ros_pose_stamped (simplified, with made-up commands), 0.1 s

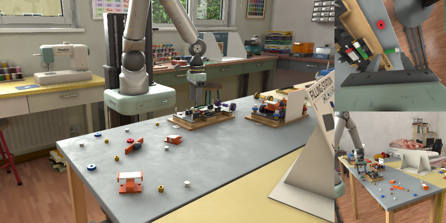R 337 146 61, 0 0 -100, -95 33 0, 58. Camera 1189 -623 373, -77 56 -31, 58 81 0
pose: {position: {x: 0.3369, y: 0.1460, z: 0.0607}, orientation: {x: -0.581, y: 0.814, z: 0.000, w: 0.001}}
gripper: {position: 0.0582}

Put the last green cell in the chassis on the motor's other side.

pose: {position: {x: 0.3328, y: 0.1490, z: 0.0516}, orientation: {x: -0.629, y: 0.777, z: 0.000, w: 0.001}}
